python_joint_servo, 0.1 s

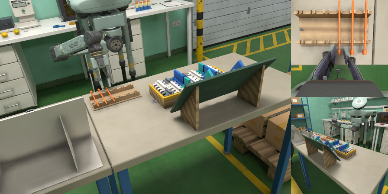R joints 88 92 -65 122 -87 94 -145, 644 -183 894, 34 0 -94, 0 -100 0, 24. Torso joints 552. Base. Camera 1792 -378 1462, -81 29 -51, 39 91 -10
arm.servo_j([1.530, 1.597, -1.141, 2.127, -1.519, 1.637, -2.532])
arm.gripper.move(0.024)
torso.move(0.552)
base.move(0.000, 0.000, 0.000)

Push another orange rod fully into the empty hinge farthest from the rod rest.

arm.servo_j([1.536, 1.582, -1.163, 2.142, -1.539, 1.625, -2.529])
